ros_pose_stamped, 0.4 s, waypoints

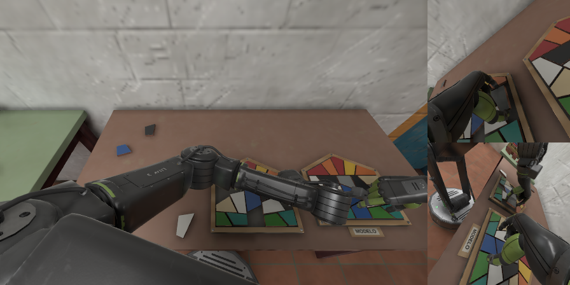R 400 -381 81, 0 1 -100, -18 98 1, 44, tips 15 6 125, 15 87 125, 6 44 74, -10 40 66, -21 39 59. L 385 -135 48, 1 1 -100, -89 -45 -1, 38, tips 15 -11 124, 15 -83 126, 6 -45 62, -10 -43 56, -22 -41 51. Base. Camera 95 18 606, 59 19 -79, 31 -95 0
right_pose: {position: {x: 0.4002, y: -0.3813, z: 0.0810}, orientation: {x: 0.089, y: -0.996, z: -0.003, w: 0.000}}
right_gripper: {position: 0.0443}
right_thumb: {thumb_x: 0.0155, thumb_y: 0.0063, thumb_z: 0.1247}
right_index: {index_x: 0.0151, index_y: 0.0873, index_z: 0.1253}
right_middle: {middle_x: 0.0061, middle_y: 0.0438, middle_z: 0.0740}
right_ring: {ring_x: -0.0099, ring_y: 0.0399, ring_z: 0.0656}
right_little: {little_x: -0.0215, little_y: 0.0392, little_z: 0.0592}
left_pose: {position: {x: 0.3855, y: -0.1352, z: 0.0475}, orientation: {x: -0.851, y: 0.525, z: -0.001, w: 0.004}}
left_gripper: {position: 0.0379}
left_thumb: {thumb_x: 0.0151, thumb_y: -0.0110, thumb_z: 0.1240}
left_index: {index_x: 0.0149, index_y: -0.0830, index_z: 0.1257}
left_middle: {middle_x: 0.0063, middle_y: -0.0448, middle_z: 0.0624}
left_ring: {ring_x: -0.0100, ring_y: -0.0432, ring_z: 0.0558}
left_little: {little_x: -0.0218, little_y: -0.0414, little_z: 0.0506}
base: {forward: 0.0000, left: 0.0000, turn_left: 0.000}

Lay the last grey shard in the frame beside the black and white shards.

right_pose: {position: {x: 0.4018, y: -0.3816, z: 0.0814}, orientation: {x: 0.089, y: -0.996, z: -0.002, w: -0.001}}
right_gripper: {position: 0.0434}
right_thumb: {thumb_x: 0.0152, thumb_y: 0.0069, thumb_z: 0.1242}
right_index: {index_x: 0.0151, index_y: 0.0865, index_z: 0.1253}
right_middle: {middle_x: 0.0061, middle_y: 0.0438, middle_z: 0.0741}
right_ring: {ring_x: -0.0100, ring_y: 0.0398, ring_z: 0.0656}
right_little: {little_x: -0.0209, little_y: 0.0392, little_z: 0.0584}
left_pose: {position: {x: 0.3848, y: -0.1366, z: 0.0463}, orientation: {x: -0.850, y: 0.526, z: -0.001, w: 0.002}}
left_gripper: {position: 0.0224}
left_thumb: {thumb_x: 0.0141, thumb_y: -0.0260, thumb_z: 0.1230}
left_index: {index_x: 0.0160, index_y: -0.0680, index_z: 0.1245}
left_ring: {ring_x: -0.0103, ring_y: -0.0426, ring_z: 0.0560}
left_little: {little_x: -0.0212, little_y: -0.0409, little_z: 0.0509}
base: {forward: 0.0000, left: 0.0002, turn_left: 0.000}
